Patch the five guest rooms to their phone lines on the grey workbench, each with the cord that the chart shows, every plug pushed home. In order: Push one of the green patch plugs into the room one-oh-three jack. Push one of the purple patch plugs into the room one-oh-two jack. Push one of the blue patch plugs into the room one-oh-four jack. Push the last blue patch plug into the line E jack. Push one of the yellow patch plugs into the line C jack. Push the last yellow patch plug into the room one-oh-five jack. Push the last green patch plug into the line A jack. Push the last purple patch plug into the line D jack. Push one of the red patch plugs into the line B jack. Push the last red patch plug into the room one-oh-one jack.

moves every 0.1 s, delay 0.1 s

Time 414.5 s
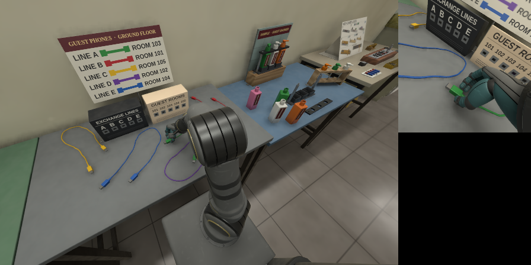C549 R467643358476596483444500583022t513522604i518557605m504557604e509550286

Rt500501500i500498500m500499501
Rt500505500i500495500m500497501
Ri500495500
Ri500495500m500497501
Rt500504500i500495500m500496501
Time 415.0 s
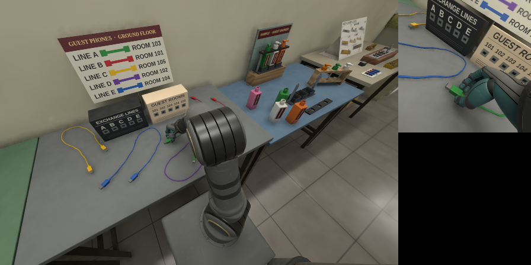C549 R467643358476596484444500583017t513525604i518554605m504555604e509550286

Ri500495500
Rt500501500m499496501
Rt500498500i500500499m499496500
Ri500500499m500496500
Rt500499500m500496501
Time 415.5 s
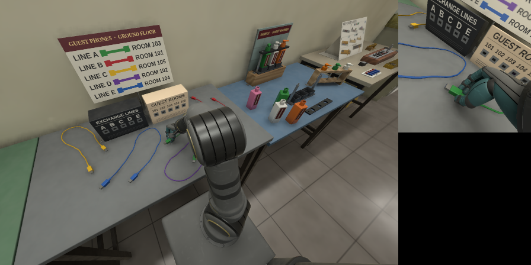C549 R467643358476596484444500583013t513524605i518551605m503549604e509550286

Rm500497501
Rm500497501
Rt500504499i500499500m500501500
Rt501511497i500495498m500499499
Rt502517495i499491497m500497499
